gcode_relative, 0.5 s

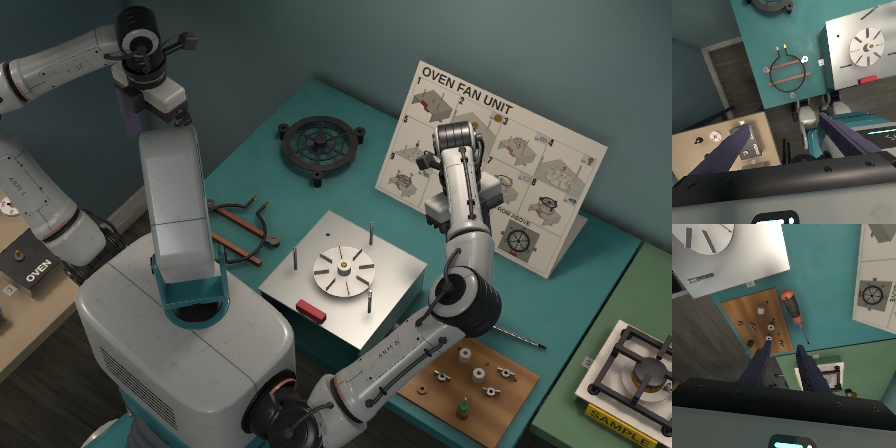R 495 -237 1038, -11 -36 -93, 96 -29 0, 46. L 250 276 1184, 0 0 -100, 0 -100 0, 128. Base. Camera -417 -697 2419, 47 40 -79, 66 -75 1

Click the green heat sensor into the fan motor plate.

T1 G91 G1 X0.6 Y1.1 Z0.4
M100 (base) 0.0 0.0 -5.4
